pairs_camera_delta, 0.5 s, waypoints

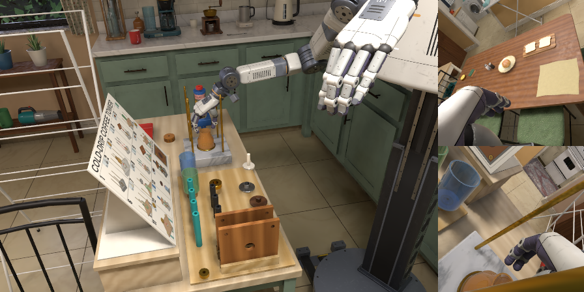R -56 -74 1341, -1 77 64, -94 21 -27, 53, tips 15 12 124, 24 80 125, 7 81 126, -10 41 62, -21 39 57. L 201 -83 520, 5 85 52, 76 -37 53, 96, tips 15 12 123, 21 -106 124, 4 -106 125, -13 -107 122, -28 -104 102. Base. Camera 773, -5 -85 -52

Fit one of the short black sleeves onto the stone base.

R: position x=-3 y=-121 z=-77 rotation rx=-0.8 ry=-12.2 rz=-7.8 grip=-29 thumb thumb_x=+0 thumb_y=+14 thumb_z=+0 index index_x=+0 index_y=-14 index_z=+0 middle middle_x=+0 middle_y=-15 middle_z=+0 ring ring_x=+0 ring_y=+0 ring_z=+4 little little_x=+0 little_y=+0 little_z=+2 | L: position x=+0 y=+0 z=+0 | base forward=+0 left=+0 turn_left=+0.0
